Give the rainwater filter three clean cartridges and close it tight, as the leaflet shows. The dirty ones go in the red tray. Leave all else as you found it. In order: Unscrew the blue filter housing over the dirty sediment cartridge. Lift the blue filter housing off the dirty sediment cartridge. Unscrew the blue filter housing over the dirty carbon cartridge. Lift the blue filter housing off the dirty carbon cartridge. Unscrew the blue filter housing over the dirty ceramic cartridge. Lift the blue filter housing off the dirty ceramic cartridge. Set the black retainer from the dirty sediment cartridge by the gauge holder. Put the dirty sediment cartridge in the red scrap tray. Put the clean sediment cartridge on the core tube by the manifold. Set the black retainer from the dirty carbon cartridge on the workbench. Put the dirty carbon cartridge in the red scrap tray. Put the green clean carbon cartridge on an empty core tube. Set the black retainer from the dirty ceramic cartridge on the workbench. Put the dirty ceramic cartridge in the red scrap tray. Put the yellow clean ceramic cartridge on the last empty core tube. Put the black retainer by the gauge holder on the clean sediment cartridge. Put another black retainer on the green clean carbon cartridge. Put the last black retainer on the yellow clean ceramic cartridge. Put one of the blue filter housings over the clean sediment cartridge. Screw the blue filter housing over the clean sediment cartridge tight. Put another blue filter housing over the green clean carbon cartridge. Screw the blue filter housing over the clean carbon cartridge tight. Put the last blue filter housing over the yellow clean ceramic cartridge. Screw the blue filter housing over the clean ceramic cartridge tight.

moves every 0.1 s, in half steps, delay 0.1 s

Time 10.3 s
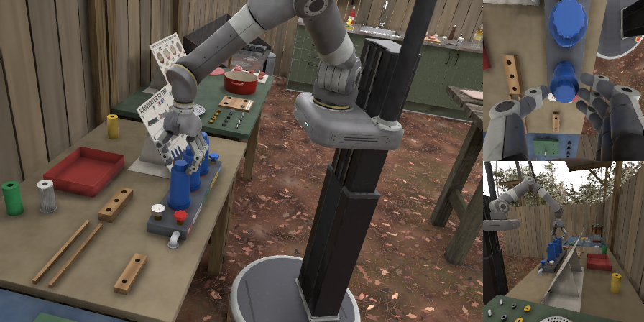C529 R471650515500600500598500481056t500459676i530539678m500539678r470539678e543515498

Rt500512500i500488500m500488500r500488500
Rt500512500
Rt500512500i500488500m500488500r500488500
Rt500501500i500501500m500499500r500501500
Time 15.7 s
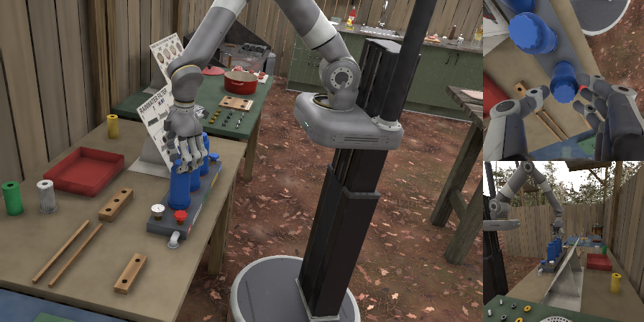C529 R471649515500600500556500417061t500458675i530534677m500543678r470535677e522506557

R502500502500602500500i500504501m500496500
R502500500500602500500
R502500500500602500500r500501500
R500500500500604500500
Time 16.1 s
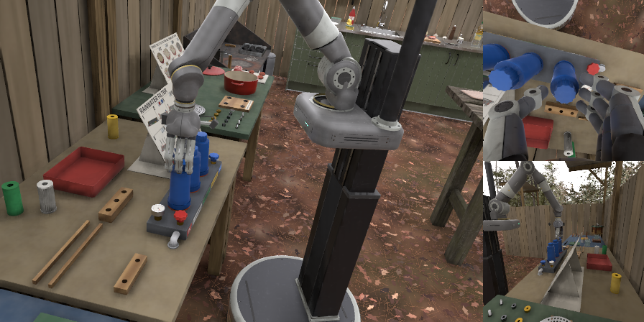C529 R472649515500600500479500402057t500459676i530538678m500539678r470538678e525504549

R502498500500602500500
R502498498500602500500
R502500496500602500500
R500500498500602500500
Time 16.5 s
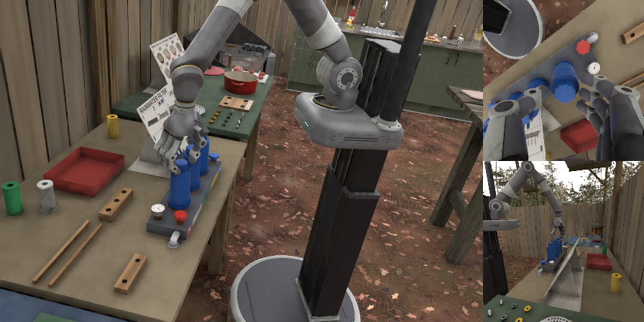C529 R472649514500600500415500447057t500459676i530538678m500539678r470538678e528503541

R500500498500602500500
R502500498500602500500
R502500498500602500500
R500500498500602500500
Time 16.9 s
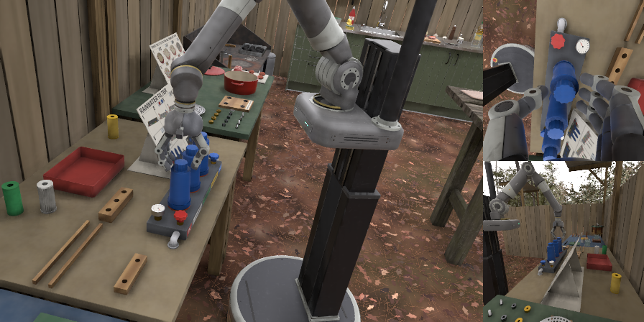C529 R472649514500600500403500525057t500459676i530538678m500539678r470538678e531503533

R498500500500602500500
R500500500500602500500e511504469
R500500498500602500500
R500500500500602500500
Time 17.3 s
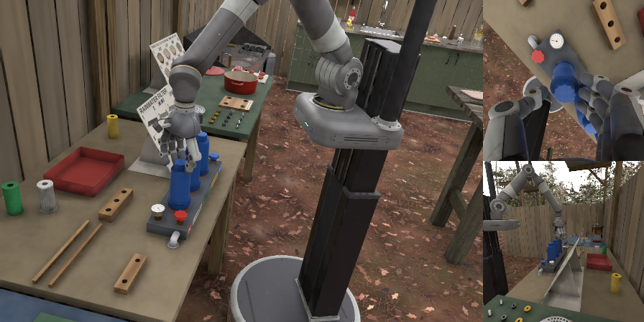C529 R472649514500600500451500587057t500459676i530538678m500539678r470538678e533504525

R498500500500602500500
R498500500502602500500
R498500500502602500500
R498500500500602502500
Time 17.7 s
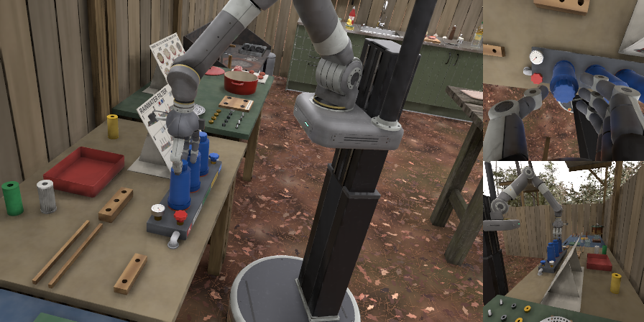C529 R471649514500600500529500596057t500459676i530538678m500539678r470538678e537506516

R498500500500602502500
R500500502500602500500
R500500502500602500500
R500502502500602500500
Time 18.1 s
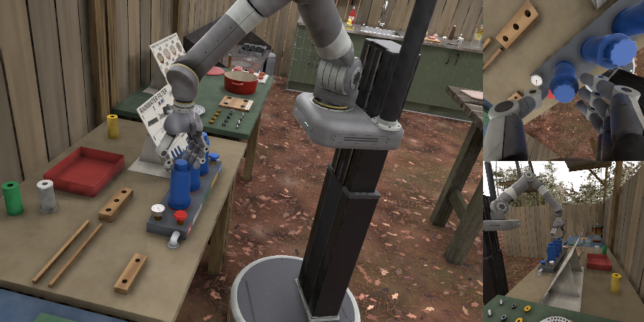C529 R471649514500600500593500536057t500459676i530538678m500539678r470538678e541510507

R500500502500602500500e514524459
R500500502500596500500
R498500502500558500500
hold
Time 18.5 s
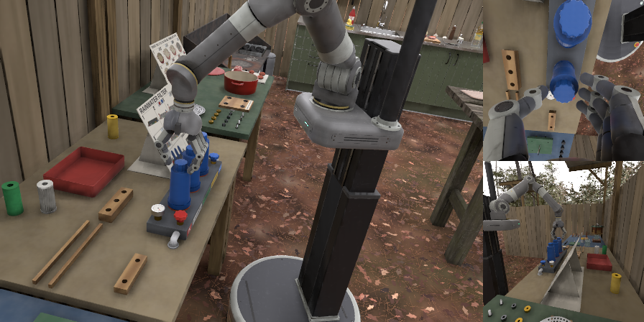C529 R471649514500600500598500480057t500459676i530538678m500539678r470538678e543514499

hold
hold
hold
hold
Rt500508500i500492500m500492500r500492500
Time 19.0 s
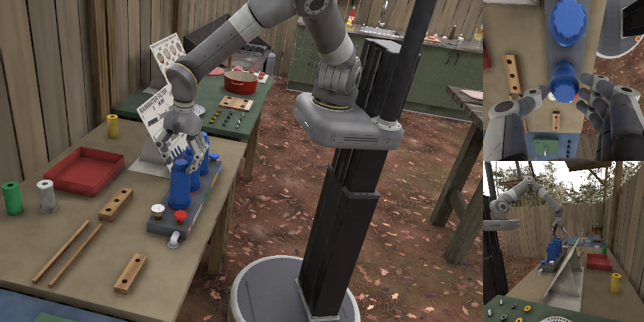C529 R471649514500600500598500481057t500459676i530538678m500539678r470538678e543514499

Rt500511500i500488500m500488500r500489500
Rt500511500i500488500m500488500r500489500
Rt500511500i500488500m500488500r500489500
R500500500t500510500i500495500m500501499r500496500
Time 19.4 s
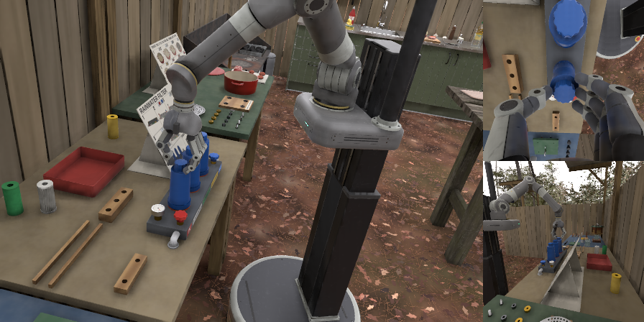C529 R471649514500600500598500481038t500469676i530526678m500530679r470527678e543514499

Rt500499500i500495500m500502499r500496500
Rt500501500i500499500m500496499r500501500
Rt500503499i500498500m500491499r500499500
Rt500508498i500497499m500490499r500497499
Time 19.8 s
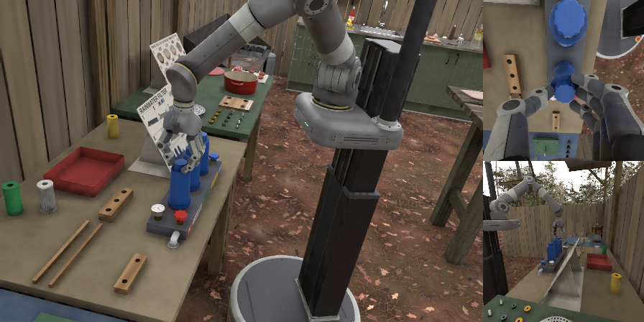C529 R471649514500600500598500481038t500470676i530522678m500531679r470524678e543514499

Rt500511497i500496499m500491498r500496499
R500500500500478500500
R500500500500434500500m500490498r500497499
R502500498500404500500
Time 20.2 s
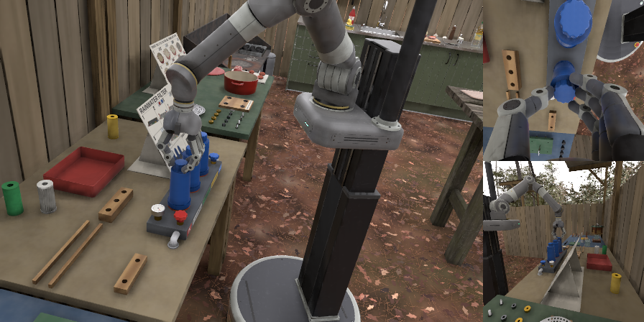C529 R471649514500600500600500505036t500472676i530519677m500531679r470521677e542513502

R502500498500398500500
R502500498500398500500
R502500500500396500500
R502500500500396500500
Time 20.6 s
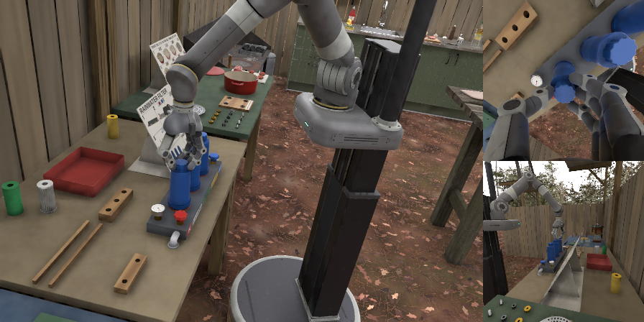C529 R471649514500600500566500576036t500472676i530518677m500531679r470519676e539508511

R502500500500398500500
R502500500500398500500
R502500502500396500500
R502500502498396500500
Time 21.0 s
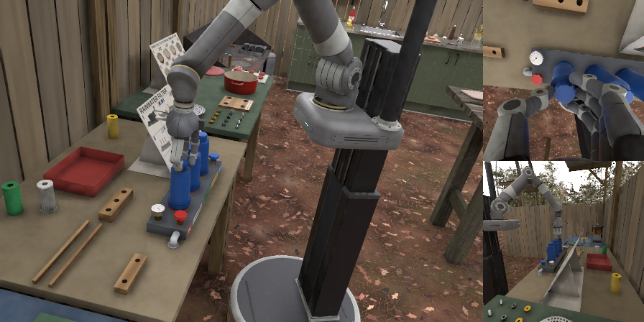C529 R471649514500600501490499600036t500472676i530518677m500531679r470519676e536505520

R502500502498398500500
R502500502500398500500
R502500502500398500500
R500500504500398498500
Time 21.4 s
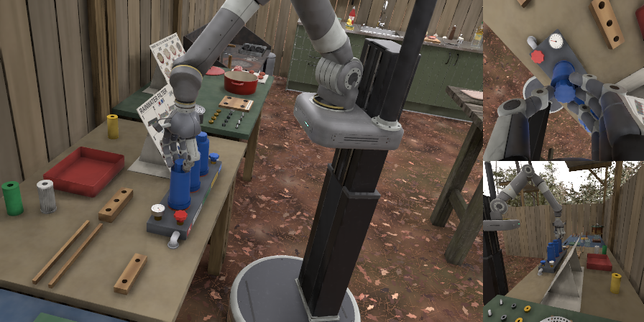C529 R472649514499600500422499562036t500472676i530518677m500531679r470519676e533503528

R500500504500398498500
R500500502500396500500
R500500502500396500500
R498500502500398498500
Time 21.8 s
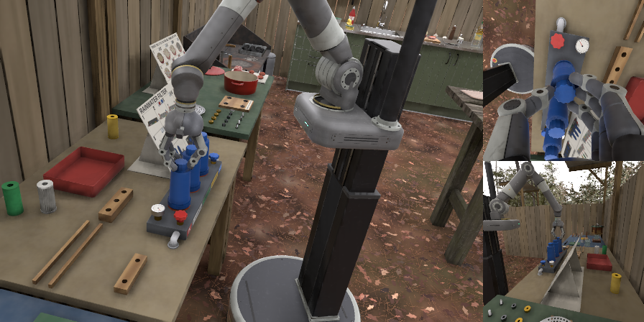C529 R472649514499600501403499476036t500472676i530518677m500531679r470519676e530502537

R498500502500398498500
R498500502500398498500
R498500500500396498500
R498500500500396500500
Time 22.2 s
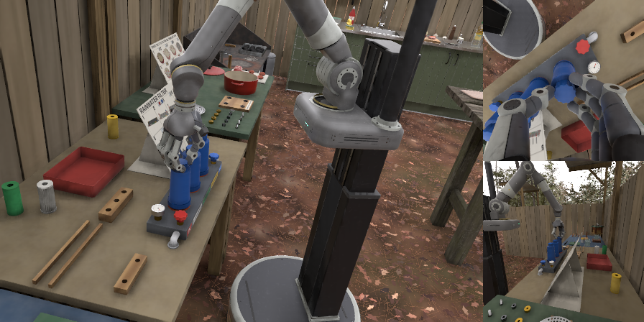C529 R472648515500600500442500419036t500472676i530518677m500531679r470519676e527503545

R498500500500398500500
R498500500500398498500
R498500498500398498500
R498500498500398500500
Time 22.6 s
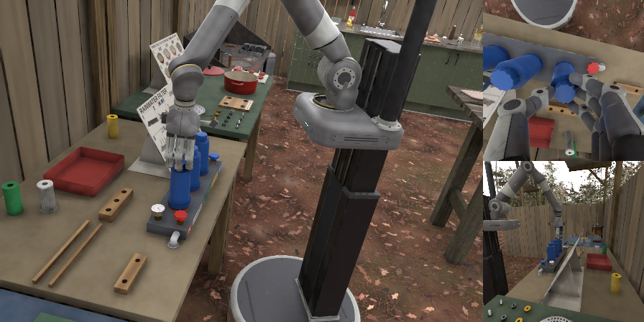C529 R471648515500600500518500402036t500472676i530518677m500531679r470519676e524505553

R500500498502396500500
R500500498502396500500
R500500498500398500500
R502500498500398500500
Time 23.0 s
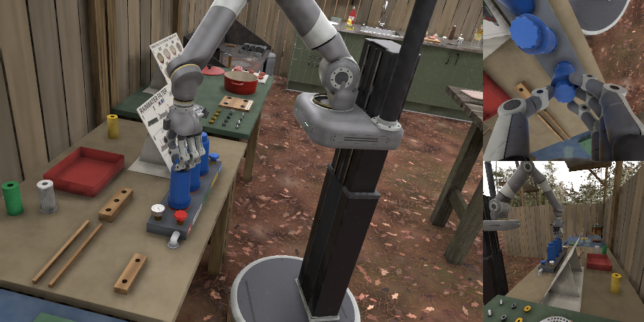C529 R471648515500600500583500445036t500472676i530518677m500531679r470519676e521507560

R502500498500396500500
R502500498500420500500
R502500500500464500500
hold
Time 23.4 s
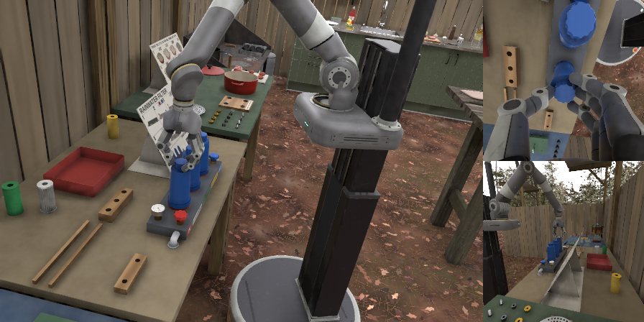C529 R471648514500600500600500499036t500472676i530518677m500531679r470519676e519509565

hold
Rt500507498m500492498
Rt500502499m500497499
Rt500499500i500501500m500501500r500501500
R502500500500508500500t500498500i500503500m500502500r500502500
R502500500500544500500t500497500i500504500m500504500r500504500
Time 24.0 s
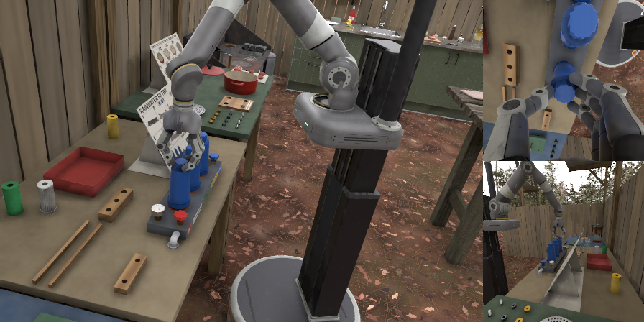C529 R471648514500600500600500497038t500470676i530519677m500532679r470520676e519509565

R500500502500584500500t500496500i500505500m500505500r500505500
R500500504500602500500t500488500i500517501m500510500r500515501
R500500502500604500500t500490500i500516501m500506500r500515502e512488473
R502500502500604500500t500493499m500502499
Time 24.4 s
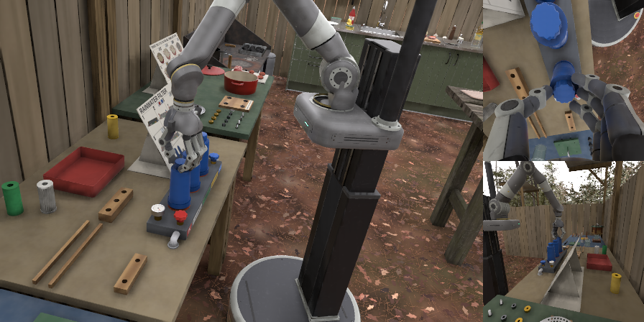C529 R471648515500600500572500431055t500462676i530532678m500540679r470532677e522507559

R502500500500604500500t500497500i500506500r500506501
R502498500500602500500r500503500
R502498500500602500500m500499500
R502500502500602500500i500501500
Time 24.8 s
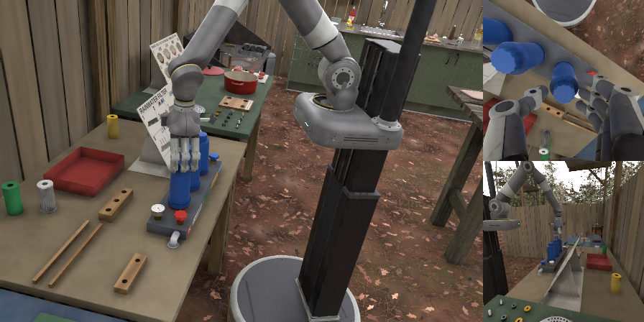C529 R471648515500600500509500400057t500459676i530538678m500539678r470538678e525504552

R502500500500602500500
R502500498500602500500t500501500
R502500498500602500500
R502500500500604500500
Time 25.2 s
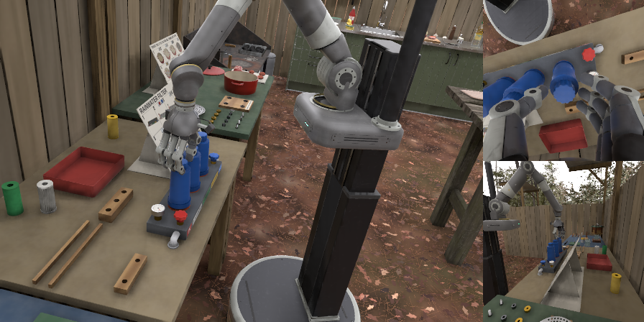C529 R472648514500600500435500424056t500459676i530538678m500539678r470538678e527503544

R500500500500604500500
R500498498500602500500
R500498498500602500500
R500500498500602500500
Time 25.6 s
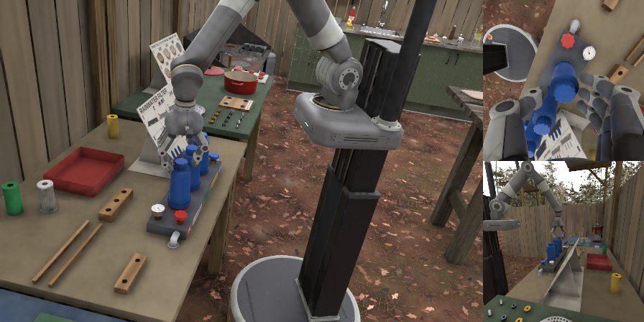C529 R472648514500600500400500506056t500459676i530538678m500539678r470538678e530502536

R500500498500602500500
R500500498500602500500
R500500500500602500500
R500500500500602500500
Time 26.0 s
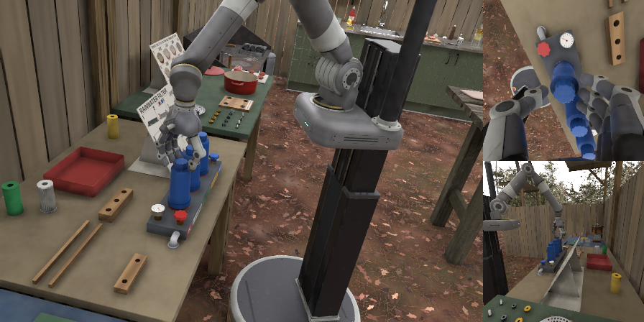C529 R472648514500600500427500569056t500459676i530538678m500539678r470538678e533503528

R498500500500602500500
R498500498502602500500
R498500498502602500500e513508465
R500500500500602502500
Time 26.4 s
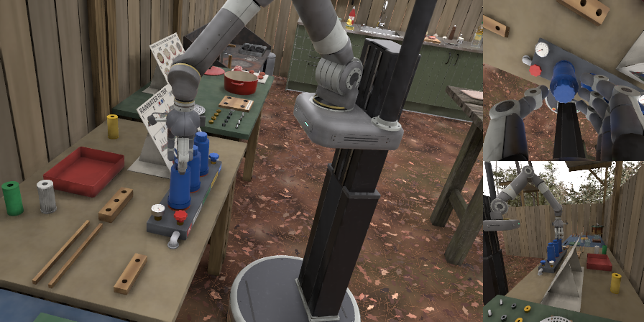C529 R471648514500600500499500600056t500459676i530538678m500539678r470538678e536505519

R498502502500602502500
R498500502500602500500
R500500500500602500500
R500500502500602500500
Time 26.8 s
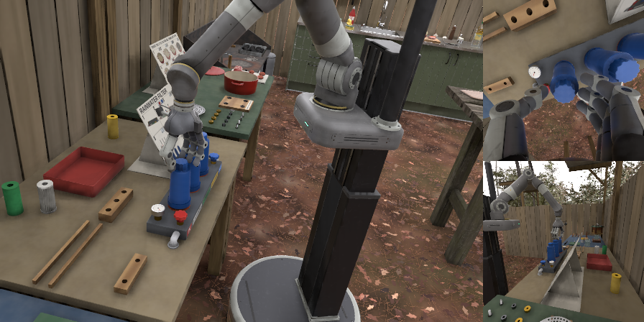C529 R471648514500600500572500570056t500459676i530538678m500538678r470538678e540508510

R500500502500602500500
R500500502500602500500
R498500502500594500500
R500500500500558500500
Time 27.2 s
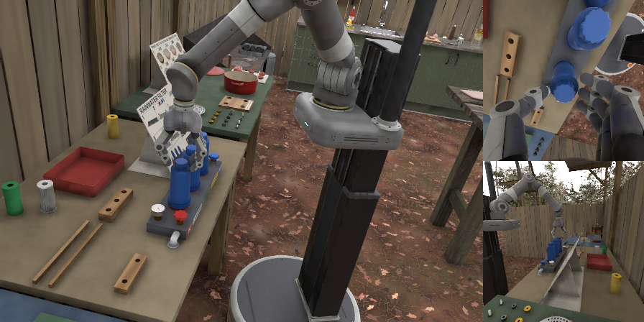C529 R471648514500600500600500497056t500459676i530538678m500538678r470538678e543513500

hold
R500500502
hold
hold
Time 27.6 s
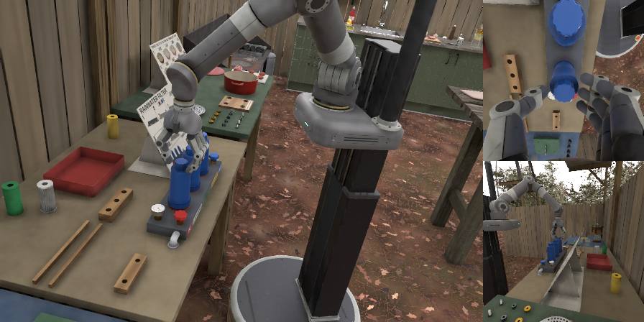C529 R471648514500600500598500481056t500459676i530538678m500538678r470538678e544514499

hold
Rt500509500i500492500m500491500r500492500
Rt500512500i500488500m500488500r500488500
Rt500512500i500488500m500488500r500488500
Rt500513500i500488500m500488500r500488500
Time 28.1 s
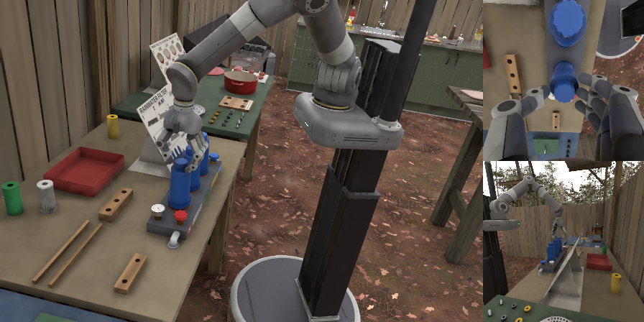C529 R471648514500600500598500481041t500467676i530531678m500531679r470531678e544514499

Rt500501499i500501500m500499499r500501500
Rt500503498i500502499m500497498r500502499
Rt500506497i500502499m500494497r500502499
Rt500507497
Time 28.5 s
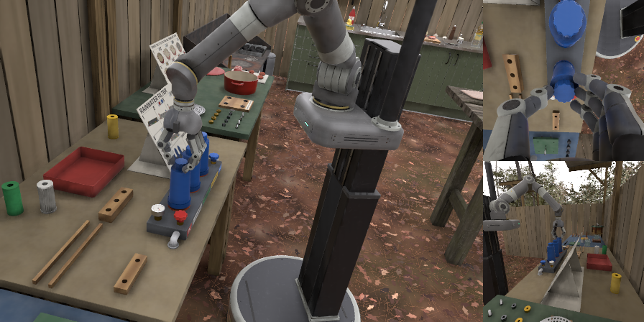C529 R471648514500600500598500481038t500470676i530527678m500531678r470527678e544514499

R500500500500476500500t500509497i500496499m500491498r500496499
R500500500500434500500
R500498500500406500500t500508498
R502498500500398500500i500499500r500499500
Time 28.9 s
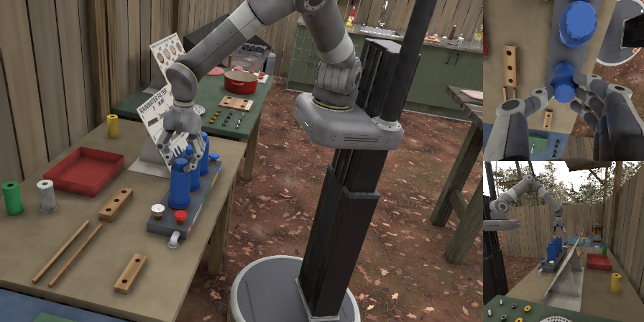C529 R471648514500600500599500515037t500471675i530524677m500531678r470524677e541511505

R502498498500396500500
R502498500500396500500
R502498500500398500500
R502498500500396500500
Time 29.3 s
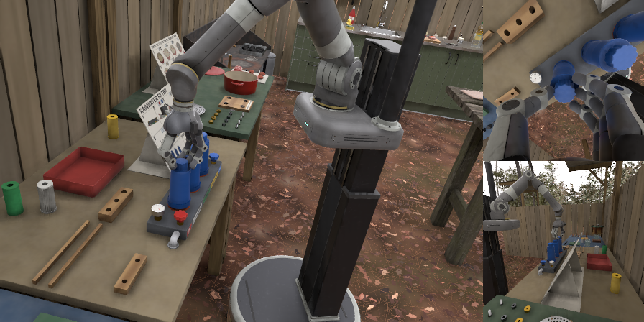C529 R471648514500600500558500582037t500471675i530524677m500531678r470524677e538506514

R502498500498396500500
R502498500498398500500
R502498502500398500500
R502498502500398500500
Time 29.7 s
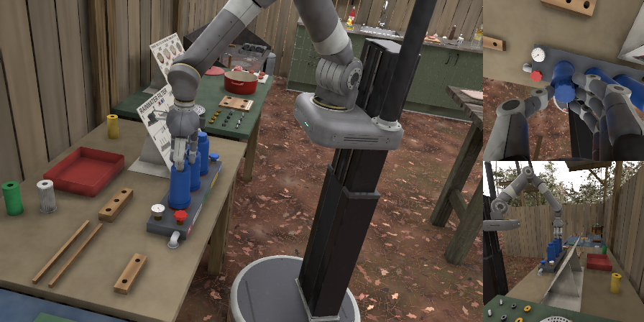C529 R472648514500600500481500598037t500471675i530524677m500531678r470524677e535504523

R502498502500398500500
R500498502500398500500
R500498502500396498500
R500496502498396498500
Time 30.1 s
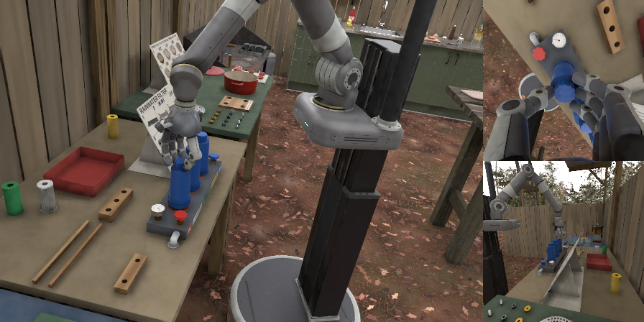C529 R472648514499600501416499554037t500471675i530524677m500531678r470524677e532502531

R500496502498398498500
R500498502500398500500
R500498500500398500500
R500496500500398500500
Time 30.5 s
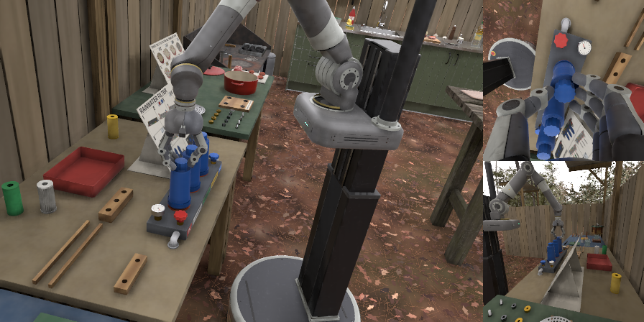C529 R472648514499600500403500477037t500471675i530524677m500531678r470524677e530502539

R500498502500396498500
R498496500500396498500
R498496500500398500500t500508498i500499500m500489498r500499500
R500498500500398500500
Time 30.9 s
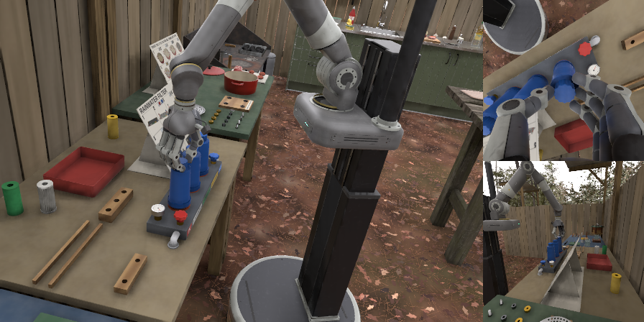C529 R471648515500600500459500409037t500471676i530524677m500531678r470524677e527503547

R500498500500398500500
R500498500500396500500
R500496500500396498500
R500496500502398498500
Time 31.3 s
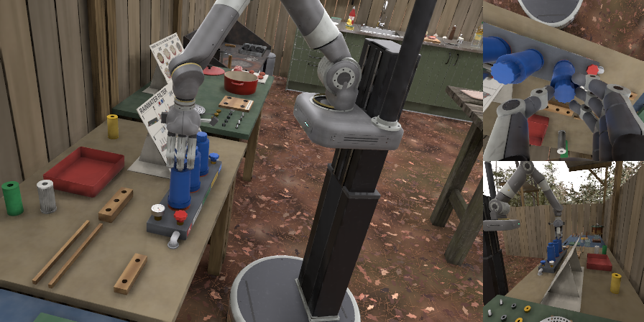C529 R471647515500600500537500407037t500471676i530523677m500531679r470523677e524505555

R500498500502398500500
R500496498500398500500
R500496498500396500500
R500498500500396500500
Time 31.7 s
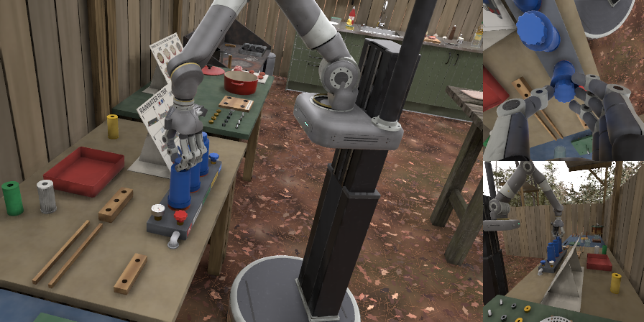C529 R471647514500600500589500453037t500471676i530523677m500531679r470523677e521507562

R500496500500422500500
R500498500500464500500
R500492500
R502480498
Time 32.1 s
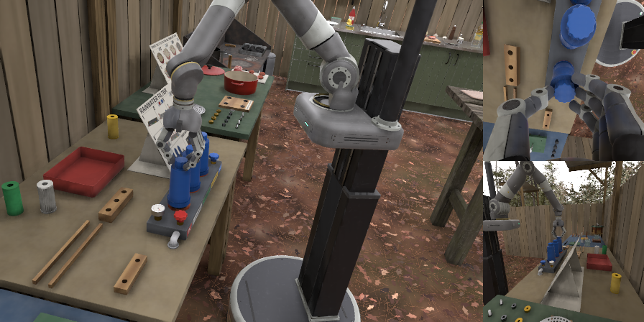C529 R471647514500600500600500498037t500471676i530523677m500531679r470523677e520508565

R502480500
R502488500
R500496500
hold
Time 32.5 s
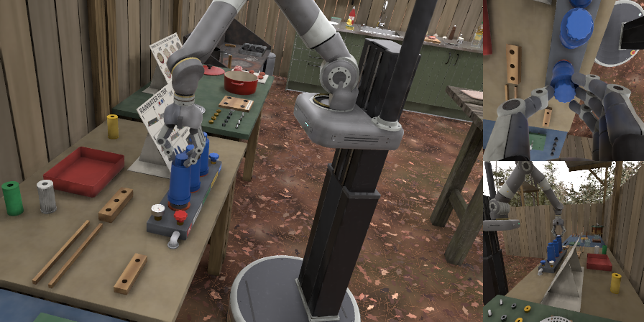C529 R471644514500600500600500498036t500471676i530523677m500531679r470523677e522507565

hold
hold
hold
R498498502
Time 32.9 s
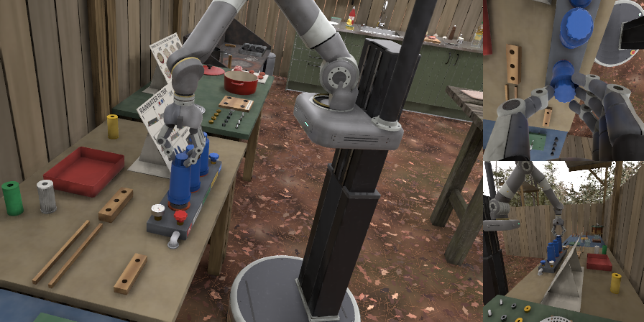C529 R471644514500600500600500498036t500471676i530523677m500531679r470523677e522507565

R498498502
hold
hold
R500472500500508500500e513490509
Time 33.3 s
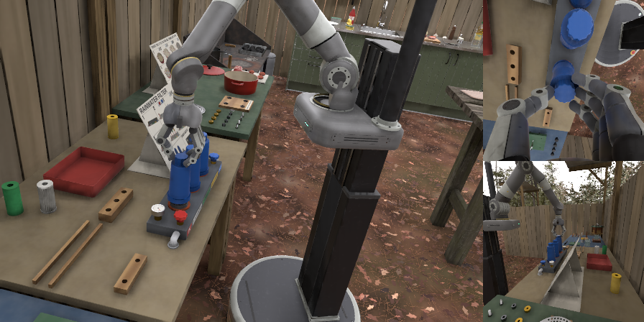C529 R471644514500600500600500498036t500471676i530523677m500531679r470523677e522507565

R500444500500518500500
R502422502500524500500
R502412500500528500500
R500408498500532500500i500499500m500488497r500499500
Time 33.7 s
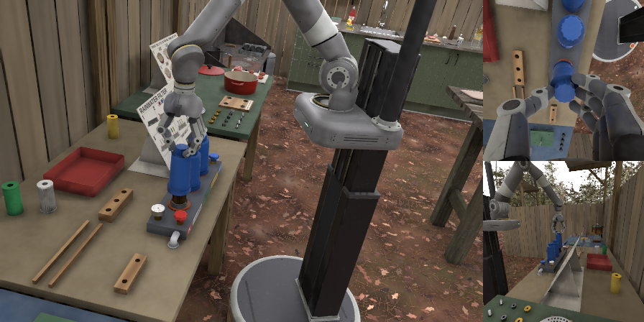C529 R471630515500600500599500483036t500471676i530523677m500531679r470523677e531499566

R498408496500536500500
R487408487500554498500
R475418472500576498500
R460456453500588498500
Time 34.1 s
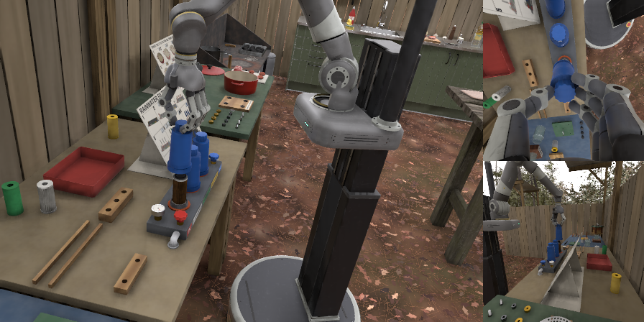C529 R469610513499600500586500448036t500471676i530522677m500531679r470522677e540493562

R449498442500588500500
R447532442500588500500
R451550446500588500500
R455560446500588500500
